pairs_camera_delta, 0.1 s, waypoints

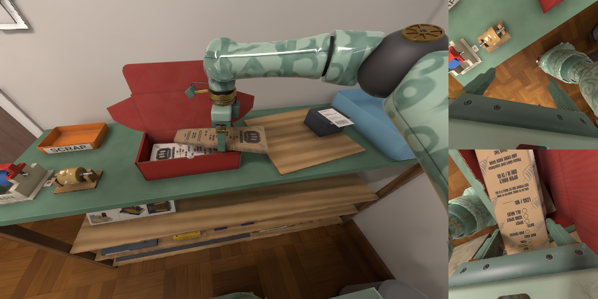R -5 -42 486, 0 69 72, 5 -72 69, 91. L -412 39 267, 8 65 75, 82 39 -42, 110. Base. Head -10 46. Camera 449, 0 -70 -72

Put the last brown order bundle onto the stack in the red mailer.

R: position x=-73 y=-9 z=+9 rotation rx=+0.5 ry=-6.8 rz=-6.5 grip=-10 | L: position x=+0 y=+0 z=-1 rotation rx=+0.0 ry=+0.0 rz=-0.2 | base forward=+0 left=+0 turn_left=+0.0 | head pan=+0.4 tilt=+0.0
